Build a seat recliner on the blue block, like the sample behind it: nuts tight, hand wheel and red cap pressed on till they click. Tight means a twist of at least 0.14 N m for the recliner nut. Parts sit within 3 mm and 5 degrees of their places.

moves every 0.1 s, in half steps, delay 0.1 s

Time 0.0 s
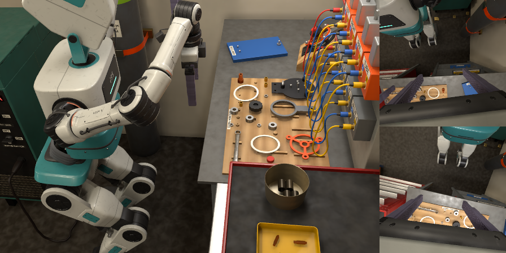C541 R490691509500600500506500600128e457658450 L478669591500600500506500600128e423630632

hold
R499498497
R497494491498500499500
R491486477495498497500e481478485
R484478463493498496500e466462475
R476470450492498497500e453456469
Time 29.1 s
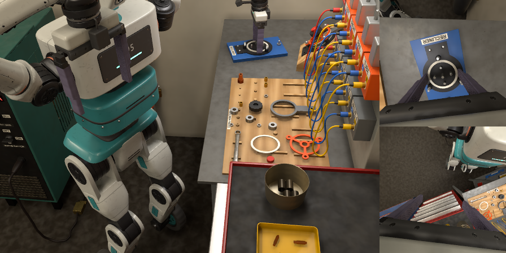C541 R444629424500600500564500577128e376592415 L560733640500600499496501600094e490639633

L502502501
hold
L500502500
hold
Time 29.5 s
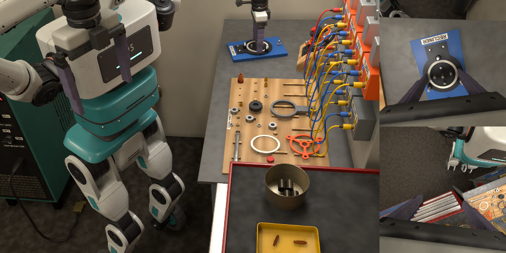C541 R444629425500600500564500577128e376592415 L560732640500600498496502600094e490639633

hold
hold
L500502500500500500510
hold
hold
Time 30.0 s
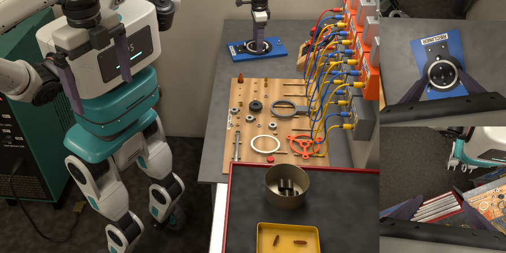C541 R444629425500600500564500577128e376592415 L560733640500600499496501600094e490639633

hold
hold
hold
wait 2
L502476501
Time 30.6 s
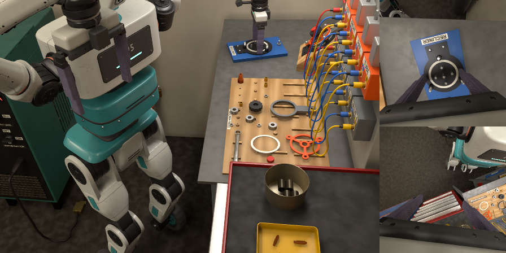C541 R444629424500600500564500577128e376592415 L560733640500600499496501600104e490639633

L500454500
L499450487500502500500
L499460468500506500460
L499476440500506500460
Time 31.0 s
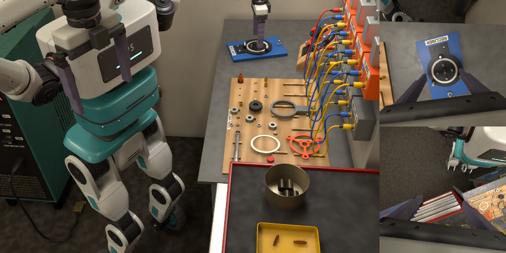C541 R444629425500600500564500577128e376592415 L560723637501600499498501600104e487636634

L500488413500506500460
L500496399499506502460
L499500396499506502460
L499500396500508500460
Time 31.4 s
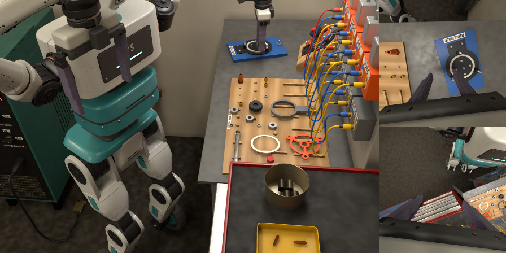C541 R444629425500600500564500577128e376592415 L560721616500600499503501600064e489635633

L499500396500508500460
L499504396499506502466
L500508399499506502500
L501516405500506500500
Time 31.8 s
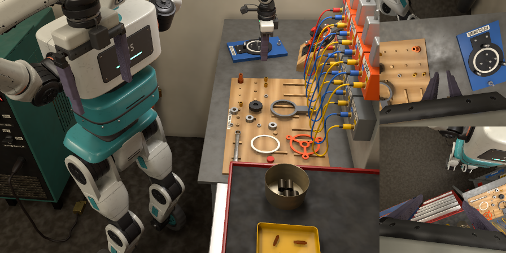C541 R444629425500600500564500577128e376592415 L560722596500600500507500600024e495636631

L502526415500508500500
L500532442498508499500
L500532471498506499500
L499520490
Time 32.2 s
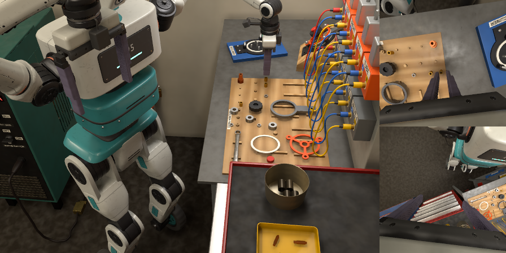C541 R444629425500600500564500577128e376592415 L561728580500600500513500599022e505640626

hold
hold
hold
hold
L500510500
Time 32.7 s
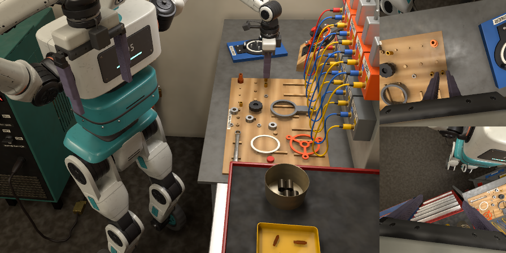C541 R444629425500600500564500577128e376592415 L560729580500600500513500599022e505641626

L500520500
L500522500
L500520500
L500512500
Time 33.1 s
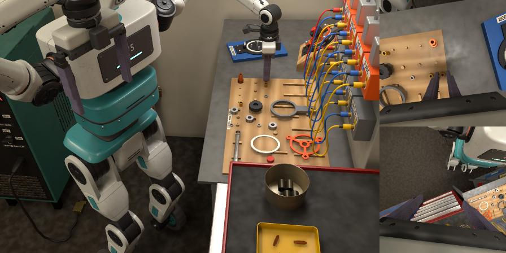C541 R444629425500600500564500577128e376592415 L560733580500600500513500599022e506641626

hold
hold
L498500499500500500478
hold
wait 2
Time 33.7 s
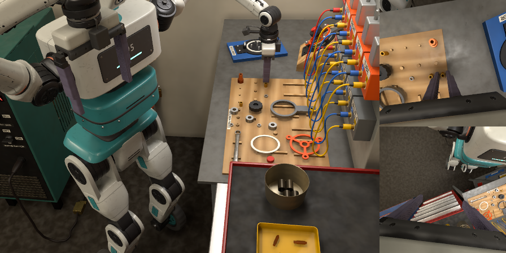C541 R444629425500600500564500577128e376592415 L560734579500600500513500599022e506641625

hold
hold
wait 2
L500474507500508500500
L501450517500518500500e481494511
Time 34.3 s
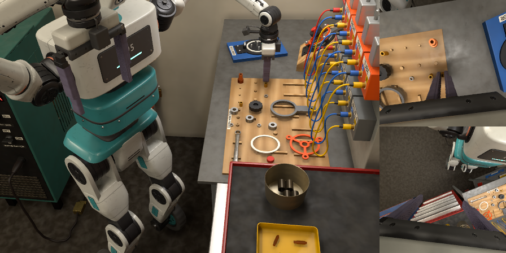C541 R444629425500600500564500577128e376592415 L560734579500600500513500599011e506641626

L501442542500524500500e465494520
L502446569500528500500e457486522
L502462588500526500500e456480519
L502478595502524501500e457482517
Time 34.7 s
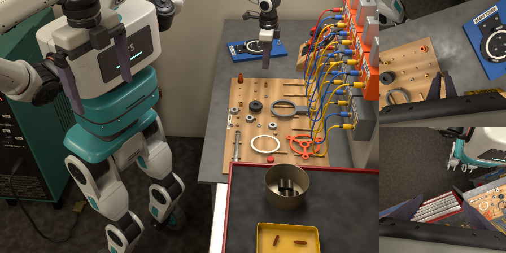C541 R444629425500600500564500577128e376592415 L561722589501600500530500595011e499639629

L501490599502522501500e465486513
L503498600500520500500e469492511
L501504599500518500500e474500509
L502506598503518499500e481500507
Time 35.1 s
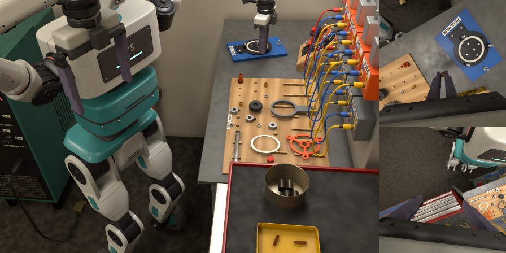C541 R444629425500600500564500577128e376592415 L560719610500600499546501589011e490636632

L503514593503520499500
L501522585501522498500
L501526556501522498500
L500526529503520499500
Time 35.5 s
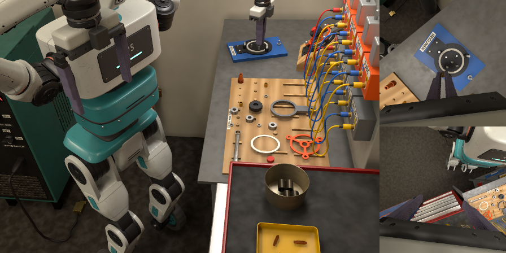C541 R444629425500600500564500577128e376592415 L560723633500600499561501579011e488637633

L502518511
hold
L500500500500500500500
hold
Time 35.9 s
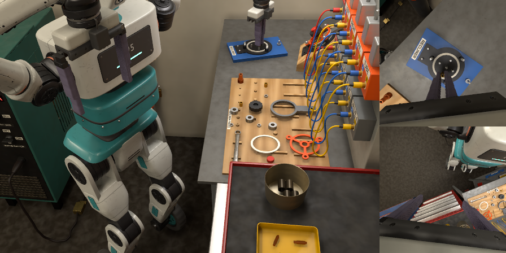C541 R444629425500600500564500577128e376592415 L560726635500600500566500575011e488637633

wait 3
L499502497
L499506497
L500510500
L500512500
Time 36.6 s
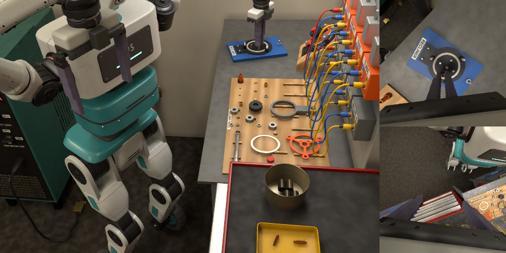C541 R444629425500600500564500577128e376592415 L560727635500600500566500575011e489637633

L500510500
L500510500
L500510500
L500510500
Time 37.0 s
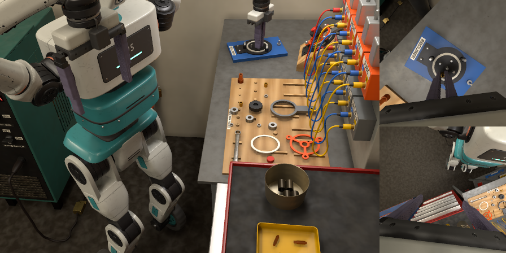C541 R444629425500600500564500577128e376592415 L560730635500600500566500575011e489638633

L500510500
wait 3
L500500500
hold
hold
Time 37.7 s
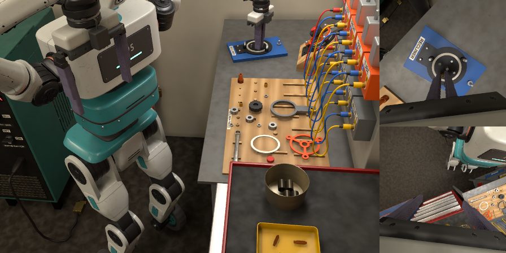C541 R444629425500600500564500577128e376592415 L560731635500600500566500575011e490638633

hold
L500502500500500500510
hold
hold
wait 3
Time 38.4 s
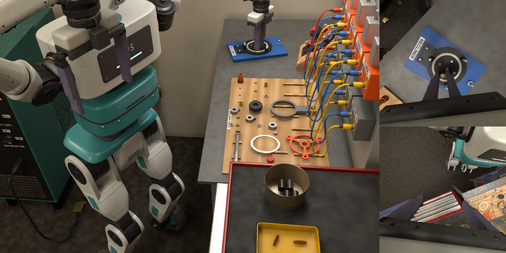C541 R444629425500600500564500577128e376592415 L560731635500600500566500575021e490638633

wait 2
L501478496
L499458487
L498456460500502500500
L496466430
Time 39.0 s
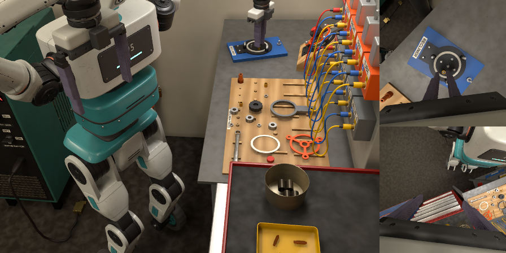C541 R444629425500600500564500577128e376592415 L560725632500600500566500575021e488637633

L495480413
L497490404
L498496402
L496500401
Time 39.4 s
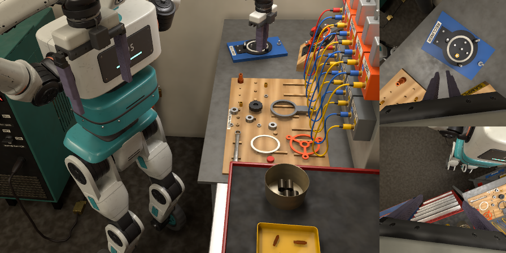C541 R444629425500600500564500577128e376592415 L560721610500600500567499574021e491635632

L496500401
L496500401
L498504402499502502500
L497510404
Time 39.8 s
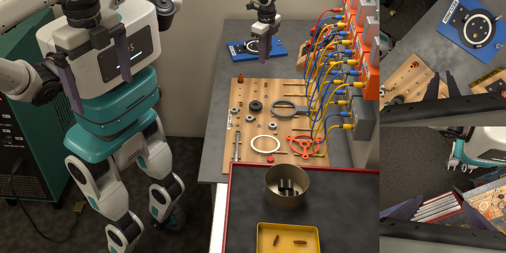C541 R444629425500600500564500577128e376592415 L559721590500600500567500574021e496637630

L498518410498502499500
L497526421
L498530448
L498530474
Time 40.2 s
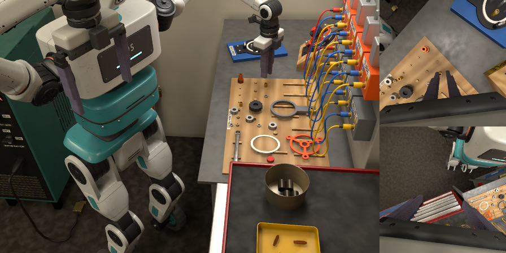C541 R444629425500600500564500577128e376592415 L559726572500600500568500573021e507642625

L499518490
hold
hold
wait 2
L500512500
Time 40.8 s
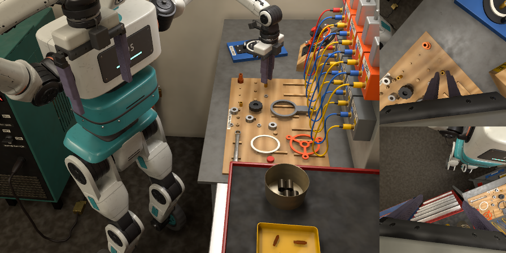C541 R444629425500600500564500577128e376592415 L559729570500600500568500574021e509643624

L500522500
L500524500
L500520500
hold
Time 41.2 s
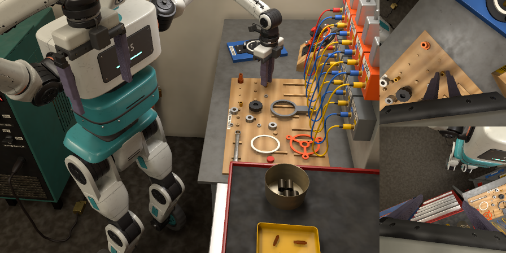C541 R444629425500600500564500577128e376592415 L559733570500600500568500573021e510643623

L500502500
L500500500
L500500500500500500478
hold
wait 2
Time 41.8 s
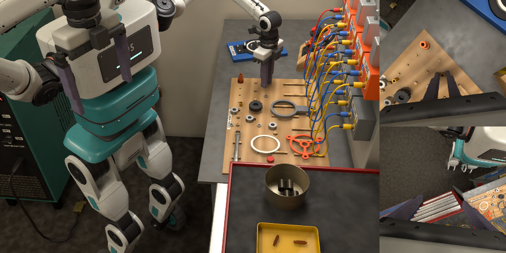C541 R444629425500600500564500577128e376592415 L559734570500600500568500574021e511644623

hold
hold
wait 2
L501476506
L501450517
